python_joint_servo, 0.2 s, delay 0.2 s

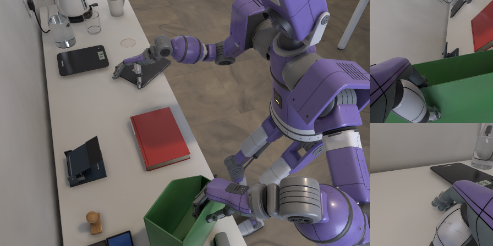R joints 18 35 17 111 27 -60 53, 508 -402 919, 45 31 -84, 71 -69 12, 96, tips 15 -13 122, 21 106 124, 4 106 125, -12 107 121. L joints 41 62 17 115 90 -81 -43, 465 338 1143, 47 5 -88, -47 86 -20, 1, tips 15 -37 125, 21 -54 125, 4 -52 126, -13 -52 122. Torso joints 460. Camera 609 568 1784, -23 -60 -77, -94 34 1
right.servo_j([0.316, 0.610, 0.292, 1.941, 0.478, -1.046, 0.933])
right.gripper.move(0.096)
right.move_thumb(0.015, -0.013, 0.122)
right.move_index(0.021, 0.106, 0.124)
right.move_middle(0.004, 0.106, 0.125)
right.move_ring(-0.012, 0.107, 0.121)
left.servo_j([0.723, 1.087, 0.302, 2.006, 1.573, -1.408, -0.754])
left.gripper.move(0.001)
left.move_thumb(0.015, -0.037, 0.125)
left.move_index(0.021, -0.054, 0.125)
left.move_middle(0.004, -0.052, 0.126)
left.move_ring(-0.013, -0.052, 0.122)
torso.move(0.460)

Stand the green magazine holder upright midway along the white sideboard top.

right.servo_j([0.286, 0.621, 0.312, 1.948, 0.514, -1.030, 0.912])
right.move_thumb(0.012, -0.011, 0.122)
right.move_ring(-0.013, 0.107, 0.122)
left.servo_j([0.724, 1.088, 0.302, 2.008, 1.573, -1.408, -0.752])
left.gripper.move(0.000)
left.move_thumb(0.019, -0.067, 0.110)
left.move_index(0.019, -0.037, 0.118)
left.move_middle(0.005, -0.042, 0.120)
left.move_ring(-0.012, -0.046, 0.119)
